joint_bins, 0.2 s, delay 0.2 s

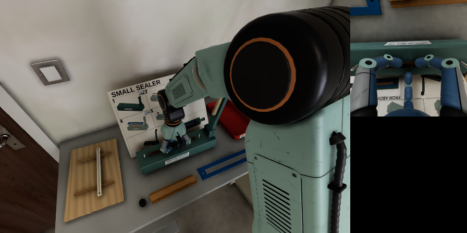R joints -11 17 113 -2 43 -52, 420 78 75, 0 -1 -100, 43 90 -1, 31, tips 0 -23 132, 20 12 133, -20 11 132. Torso joints 281. Base. Camera 50 186 635, 67 -21 -71, -30 -96 0

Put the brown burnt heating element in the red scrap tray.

128 128 128 128 128 128 55 128 128 128 128 128 128 128 128 128 128 128 128 128
